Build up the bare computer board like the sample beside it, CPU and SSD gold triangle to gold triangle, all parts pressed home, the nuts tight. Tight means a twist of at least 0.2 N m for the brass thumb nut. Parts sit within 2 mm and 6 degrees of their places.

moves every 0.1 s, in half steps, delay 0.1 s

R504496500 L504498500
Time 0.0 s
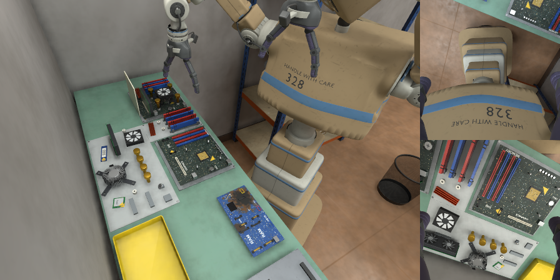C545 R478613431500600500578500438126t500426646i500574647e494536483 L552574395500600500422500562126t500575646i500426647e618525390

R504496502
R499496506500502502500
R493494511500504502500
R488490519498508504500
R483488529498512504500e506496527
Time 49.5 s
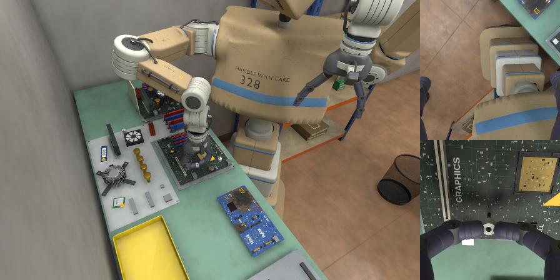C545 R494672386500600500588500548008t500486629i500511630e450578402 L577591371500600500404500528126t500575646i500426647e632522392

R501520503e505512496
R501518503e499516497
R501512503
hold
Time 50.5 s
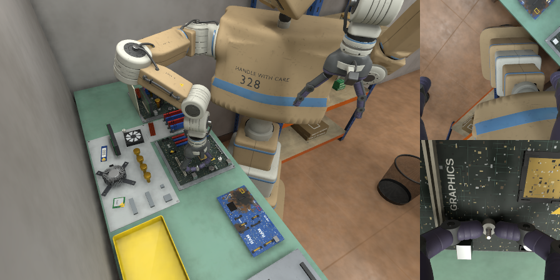C545 R494677386500600500588500548011t500485629i500512630e451581401 L577591371500600500404500528126t500575646i500426647e632522392

R501498503t500496500
Rt500499500i500504500
hold
hold
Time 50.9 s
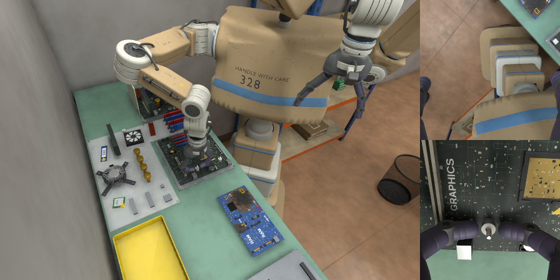C545 R494677386500600500588500548018t500481629i500516630e451581401 L577591371500600500404500528126t500575646i500426647e632522392

hold
R502494501t500495500i500506500
R502480501t500487502i500513500
R496462500500504500500
R474452489500522500500
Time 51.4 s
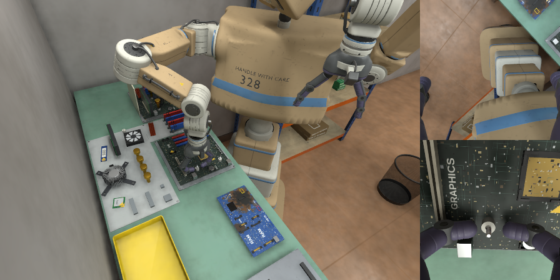C545 R494675386500600500588500548029t500477630i500522630e450580401 L577591371500600500404500528126t500575646i500426647e632522392

R447454473500546500500t500497500
R419470456500570500500t500499499
R401488447500586500500
R391498442502596501500
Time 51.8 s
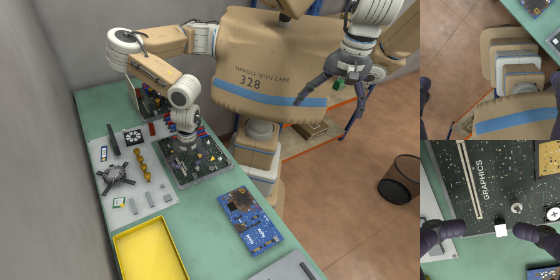C545 R484667380501600500598499519045t500469631i500530630e444575407 L577591371500600500404500528126t500575646i500426647e632522392

R389500441502596501500e480506517
R391498442499596502500e495498506
R392496442498596504500e505502494
R392496442499594502500e516512481
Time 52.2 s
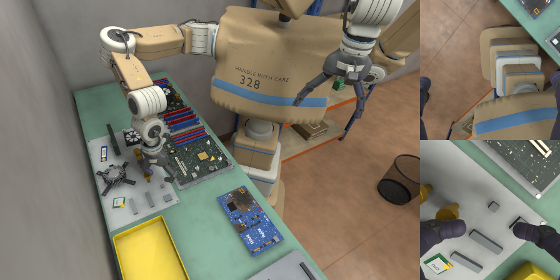C545 R460667367501600501587499450045t500469630i500530630e439576412 L577591371500600500404500528126t500575646i500426647e632522392

R393500441499592502500e531520466
R406514447498582504500e542540454
R426526460498566504500
R455536474499542502500
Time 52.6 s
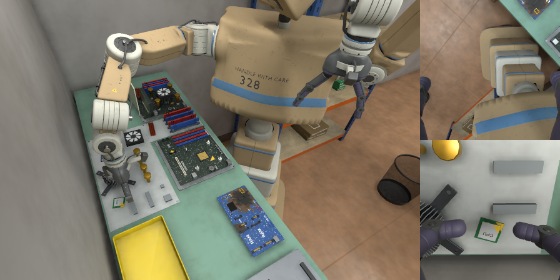C545 R438668355501600500538500407045t500469630i500530630e444581406 L577591371500600500404500528126t500575646i500426647e632522392

R481540488498518504500
R497526496498506504500
R502510501
hold
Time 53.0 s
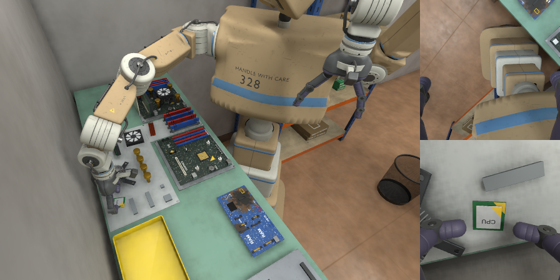C545 R431676352501600500518500402045t500469630i500530630e452589400 L577591371500600500404500528126t500575646i500426647e632522392

hold
hold
hold
hold
R505496507
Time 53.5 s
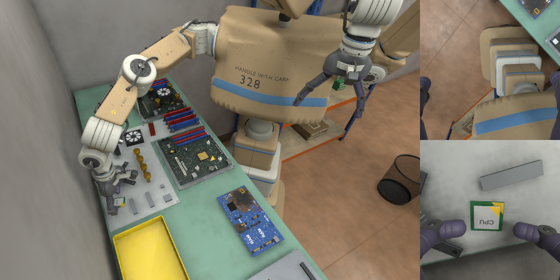C545 R431676351500600500518500402045t500469630i500530630e452590400 L577591371500600500404500528126t500575646i500426647e632522392

hold
hold
hold
R505504507
R505514507
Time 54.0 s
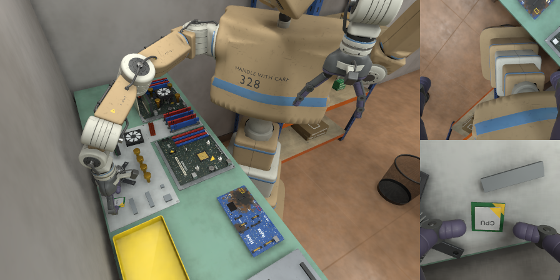C545 R431676351500600500518500402045t500469630i500530630e452590400 L577591371500600500404500528126t500575646i500426647e632522392

R505518507
R504514506t500504500i500494500
R502506505t500510500i500490500
Rt500507500i500495500
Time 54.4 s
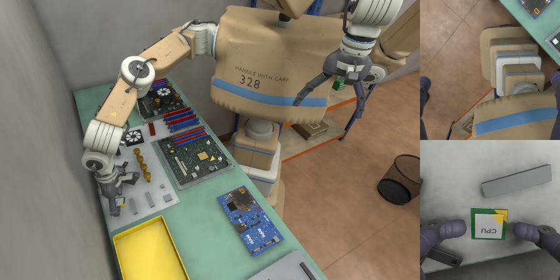C545 R432680352500600500518500402044t500469630i500529630e451592400 L577591371500600500404500528126t500575646i500426647e632522392

Ri500495500
Rt500497500i500499500
Rt500499499i500496499
Rt500503498i500492497
Rt500506497i500491496
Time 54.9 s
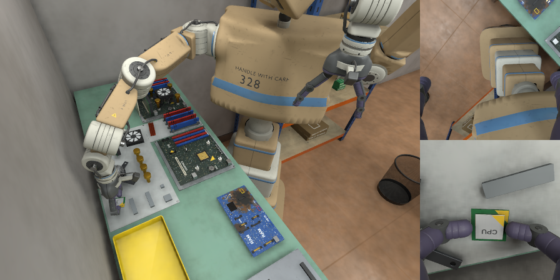C545 R432680352500600500518500402032t500474630i500523631e452592400 L577591371500600500404500528126t500575646i500426647e632522392

Rt500506498
Ri500491497
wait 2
R504490505i500491496
R504480505
R509460509
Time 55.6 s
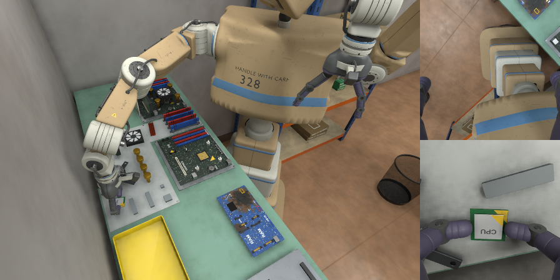C545 R432680352500600500518500402031t500474630i500522631e451592401 L577591371500600500404500528126t500575646i500426647e632522392

R519446516502498501500
R540442532502494501500e457448532
R563446548500492500500e448440550
R580464563500490500500e451450551
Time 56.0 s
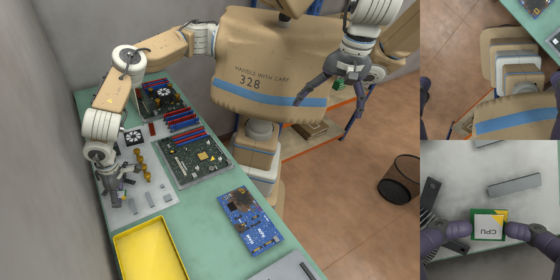C545 R436671355500600500520500402031t500475630i500522631e445583405 L577591371500600500404500528126t500575646i500426647e632522392

R591482572501488498500e466474539
R595494573503488499500e480480526
R598498573503488499500e491486513
R598498575504488497500e497490505
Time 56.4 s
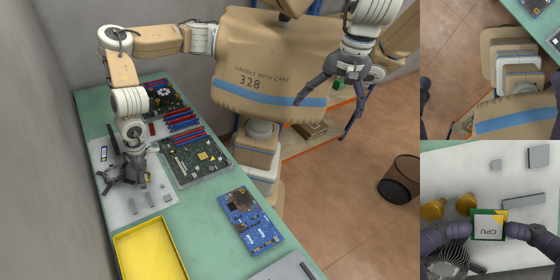C545 R453666368499600499528500404031t500475630i500522631e436575415 L577591371500600500404500528126t500575646i500426647e632522392

R598498573502486496500e505498496
R598498573501486498500e515500483
R598500573503488499500e526500471
R598500575503488499500e535500462
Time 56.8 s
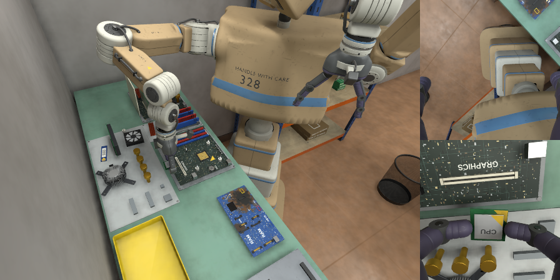C545 R473666383499600499537499407031t500475630i500522631e437574415 L577591371500600500404500528126t500575646i500426647e632522392

R594502571503488499500e543504455
R586514564503488499500e558510449
R575528556503490499500e558522449
R548534538501494498500e538532466
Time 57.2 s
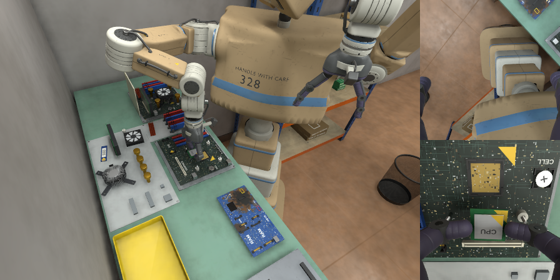C545 R493667398499600500546500411031t500475630i500522631e447574405 L577591371500600500404500528126t500575646i500426647e632522392

R524532519e518534482
R509520509e508520493
hold
hold
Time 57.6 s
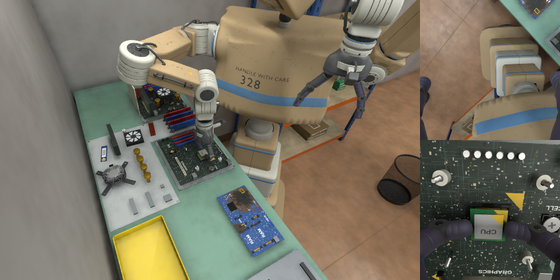C545 R499674403500600500548500412031t500475630i500522631e453580400 L577591371500600500404500528126t500575646i500426647e632522392

hold
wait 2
R498498499
hold
hold
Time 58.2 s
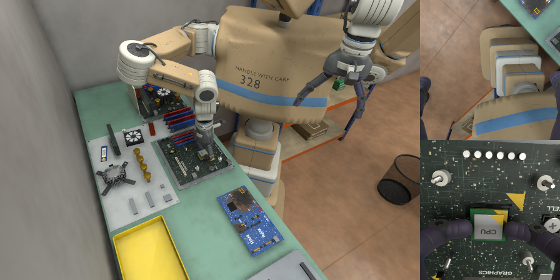C545 R499674403500600500548500412031t500475630i500522631e453580400 L577591371500600500404500528126t500575646i500426647e632522392

hold
R501498498501500498500
R502500496
R503504499
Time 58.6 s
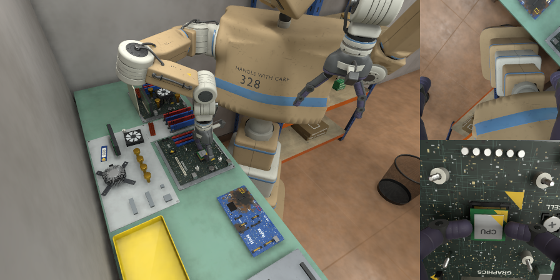C545 R499674402500600500548500412031t500475630i500522631e452580400 L577591371500600500404500528126t500575646i500426647e632522392

R501506503
R501508503
R501506503
R501502503
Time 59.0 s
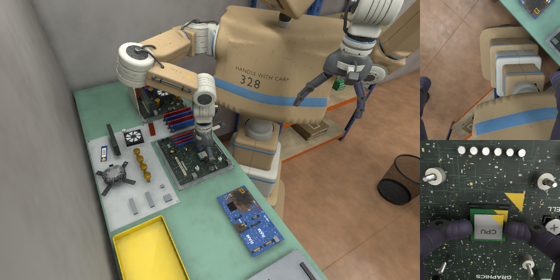C545 R499676402501600501548500412031t500475630i500522631e452582400 L577591371500600500404500528126t500575646i500426647e632522392

R502500501
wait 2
Rt500504498i500493497
Rt500502499i500497499
R501496503t500499500i500501500
Rt500497500i500504500
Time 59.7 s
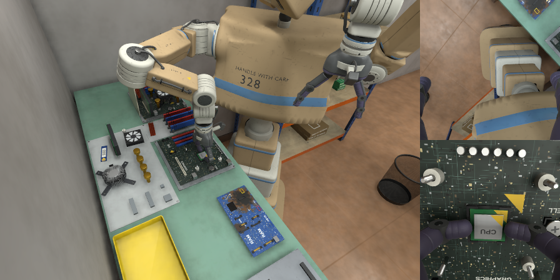C545 R499677402501600501548500412031t500474630i500522631e452582400 L577591371500600500404500528126t500575646i500426647e632522392

Rt500494500i500506500
Ri500508500
Rt500497500
hold
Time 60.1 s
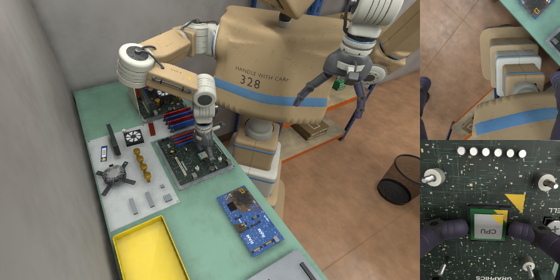C545 R499676402501600501548500412041t500469630i500527631e452582400 L577591371500600500404500528126t500575646i500426647e632522392

R500496500
R500484500
R501472503
R501464503
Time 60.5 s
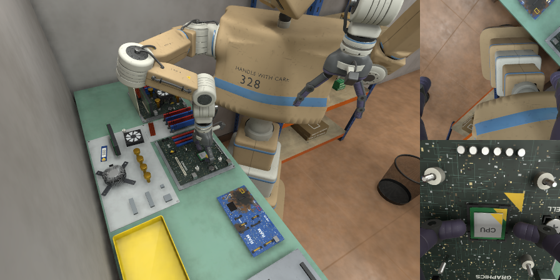C545 R499675402501600501548500412046t500468630i500531631e452581400 L577591371500600500404500528126t500575646i500426647e632522392

R501464503
R502476501
hold
hold
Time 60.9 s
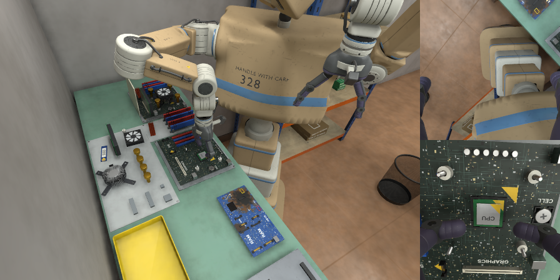C545 R499669402501600500548500412046t500468630i500531631e452576401 L577591371500600500404500528126t500575646i500426647e632522392

hold
B499498495
B495494481
B490489463
